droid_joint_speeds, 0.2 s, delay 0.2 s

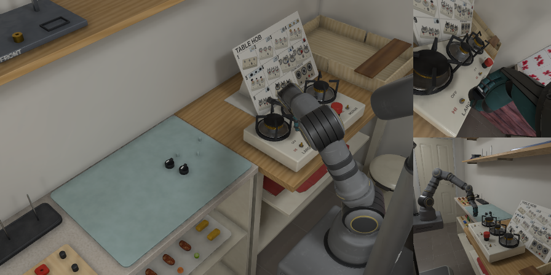R joints -33 28 -66 109 -11 41 72, 416 -255 162, 1 0 -100, -1 -100 0, 26, tips 13 19 105, 18 58 105, 4 57 105. Torso joints 585. Base. Camera -191 793 1159, 53 -52 -66, -72 -70 -3

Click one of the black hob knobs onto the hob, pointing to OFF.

[0.01, -0.01, 0.00, 0.01, 0.00, -0.01, -0.01, 0.86, 0.000, 0.000, 0.000, 0.000, 0.000, 0.000, 0.000, 0.000, 0.000, 0.000, -0.003, -0.002, 0.00]
